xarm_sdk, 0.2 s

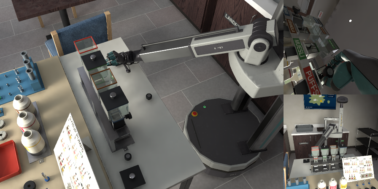R 837 -198 169, 95 30 1, -16 48 86, 30, tips 16 24 122, 24 68 123, 6 68 123, -8 29 64, -17 31 57. Base. Camera 777 912 1322, -9 -59 -80, -99 15 -1
arm.set_servo_cartesian([836.8, -197.6, 168.7, 89.1, 30.1, 106.9])
arm.set_gripper_position(272)
arm.move_thumb(15.5, 23.6, 121.8)
arm.move_index(23.5, 68.2, 123.0)
arm.move_middle(6.1, 68.5, 123.0)
arm.move_ring(-7.6, 28.6, 64.2)
arm.move_little(-17.1, 30.7, 56.6)
base.move(0.0, 0.0, 0.0)

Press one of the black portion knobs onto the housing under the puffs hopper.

arm.set_servo_cartesian([836.7, -197.6, 168.8, 89.1, 30.1, 106.9])
arm.set_gripper_position(131)
arm.move_thumb(16.5, 41.6, 116.8)
arm.move_index(22.7, 59.1, 120.8)
arm.move_middle(6.0, 60.3, 120.2)
arm.move_ring(-7.9, 28.4, 63.3)
arm.move_little(-15.9, 30.8, 56.7)
base.move(0.0, 0.1, 0.0)
